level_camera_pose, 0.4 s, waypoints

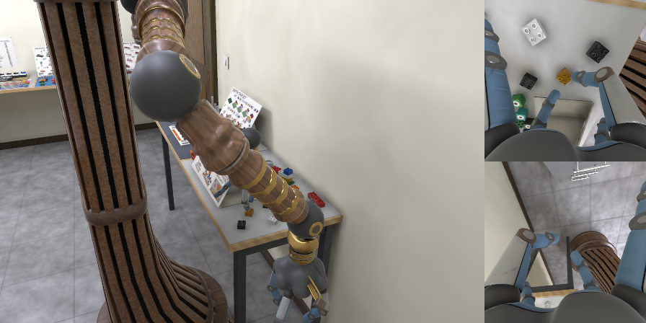R 136 746 636, 0 100 0, -85 0 52, 41, tips 0 -31 179, 146 0 157, 0 30 179, -145 0 159. L 29 806 1220, 0 100 0, -27 0 -96, 40, tips 0 30 179, 144 0 159, 0 -30 178, -140 0 162. Base. Camera 864, 0 45 89, 100 0 0
R534686409500600500415500552041t500500500i500500500m500500500r500500500 L507701555500600500473500404040t500500500i500500500m500500500r500500500 B500500500

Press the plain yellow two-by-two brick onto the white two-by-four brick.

R534686409500600500415500552042t500499500m501500500r498500499 L507702555500600500473500404040i503500498m500501500r495500495
